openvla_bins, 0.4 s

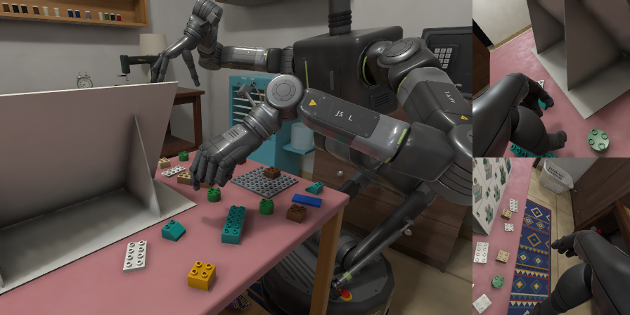R -174 -223 806, -1 93 36, -91 14 -39, 96, tips 15 -12 123, 21 106 124, 4 106 125, -13 107 122, -28 104 102. L -53 52 544, -28 84 47, 81 -6 59, 26, tips 15 -18 124, 15 -75 125, 6 -44 74, -10 -40 66, -22 -39 59. Base. Camera 317, 0 -93 -36

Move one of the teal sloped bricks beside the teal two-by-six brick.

128 128 128 128 128 128 255 128 128 128 128 128 128 128 128 128 128 128 128 128 128 128 89 150 88 165 47 103 76 128 130 128 128 126 128 128 128 128 128 128 129 128 128 128 128 128 128
